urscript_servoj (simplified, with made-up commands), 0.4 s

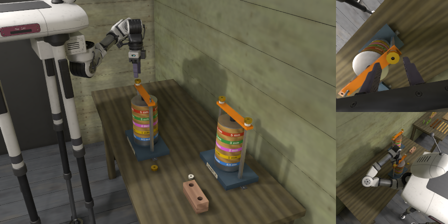R joints -37 103 56 137 56 102 111, 456 -154 1115, 0 -1 -100, 62 78 -1, 46. Torso joints 664. Base. Camera -135 -1422 1673, 45 75 -49, 86 -52 0
servoj([-0.6522, 1.7970, 0.9730, 2.3948, 0.9690, 1.7747, 1.9369])
rq_move(149)
set_torso([0.664])
set_base([0.000, 0.000, 0.0000])

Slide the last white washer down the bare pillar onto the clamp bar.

servoj([-0.6504, 1.7988, 0.9729, 2.3952, 0.9684, 1.7738, 1.9348])
set_base([-0.026, -0.026, 0.0000])
